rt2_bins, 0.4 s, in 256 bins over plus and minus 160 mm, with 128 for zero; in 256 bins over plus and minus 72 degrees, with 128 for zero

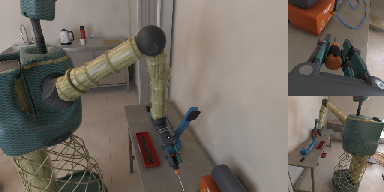R 498 -608 123, -9 -82 -56, -99 12 -2, 31. Base. Camera 14 -1159 884, 43 77 -47, 87 -49 0

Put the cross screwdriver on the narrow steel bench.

0 129 132 95 130 128 128 255 128 128 128
